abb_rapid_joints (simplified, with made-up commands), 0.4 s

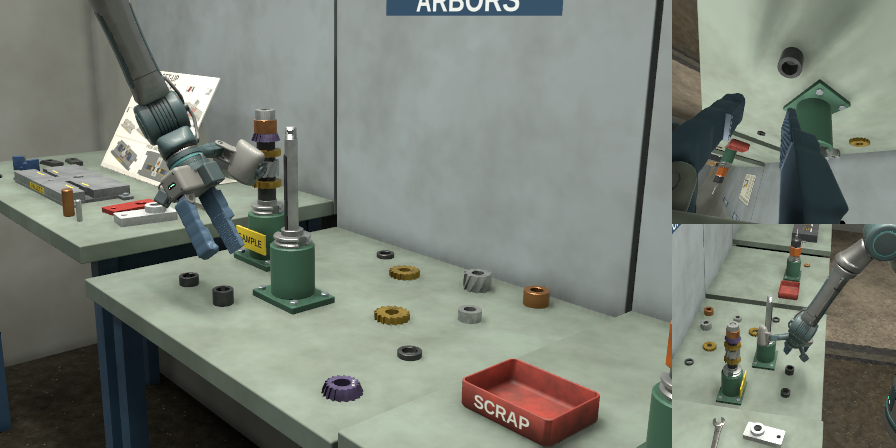R joints -14 42 115 -73 37 139, 575 -9 104, 29 -52 -81, 86 51 -2, 49. Torso joints 193. Base. Camera 144 -1200 473, 45 86 -26, 89 -47 0
MoveAbsJ [-14.1,41.9,114.8,-72.6,36.7,138.7], v10, fine, tool0;
g_MoveTo 48.5;
Set_torso [192.8];
Set_base [0.0,0.0,0.0];

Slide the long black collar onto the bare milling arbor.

MoveAbsJ [-16.2,46.3,113.7,-78.9,38.8,147.7], v80, fine, tool0;
